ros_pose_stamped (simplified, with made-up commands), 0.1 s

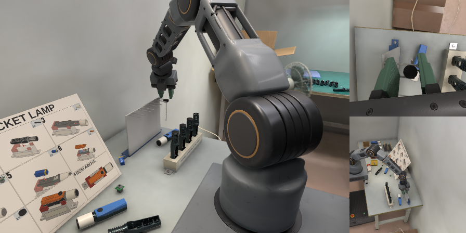R 486 -430 197, 10 -42 -90, -97 -23 0, 30. Base. Camera 47 375 490, 41 -82 -40, -90 -44 0
pose: {position: {x: 0.4856, y: -0.4305, z: 0.1972}, orientation: {x: 0.765, y: -0.605, z: 0.174, w: 0.138}}
gripper: {position: 0.0304}
base: {forward: 0.0000, left: 0.0000, turn_left: 0.000}

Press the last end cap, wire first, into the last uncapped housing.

pose: {position: {x: 0.4855, y: -0.4304, z: 0.1898}, orientation: {x: 0.764, y: -0.605, z: 0.176, w: 0.138}}
base: {forward: 0.0001, left: 0.0000, turn_left: 0.000}
